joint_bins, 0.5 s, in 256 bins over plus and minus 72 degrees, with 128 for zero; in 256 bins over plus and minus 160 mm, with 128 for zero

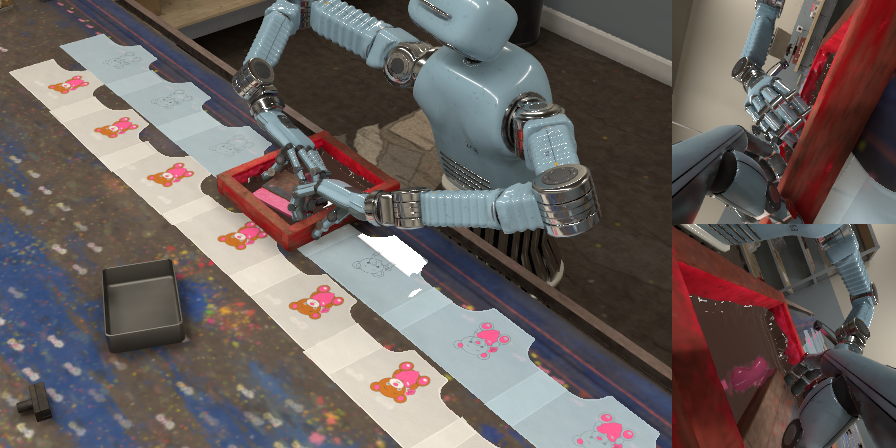R joints 38 101 -25 122 146 -46 -102, 464 -163 22, 45 12 -88, -23 97 2, 108, tips 16 15 123, 25 163 123, 7 163 123, -11 162 119, -27 157 102. L joints 108 77 -100 131 -22 -6 82, 513 -33 32, 50 -23 -83, 0 96 -27, 18, tips 16 -68 129, 25 -100 128, 7 -103 128, -12 -107 123, -27 -94 106. Torso joints 182. Camera 1348 1129 1139, -48 -63 -61, -79 62 -1

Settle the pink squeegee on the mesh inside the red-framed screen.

134 133 137 122 136 118 136 255 129 134 131 128 120 131 128 120 132 128 121 131 128 122 134 128 128 128 128 128 128 128 8 126 141 133 130 119 131 128 122 130 128 127 128 128 128 128 128
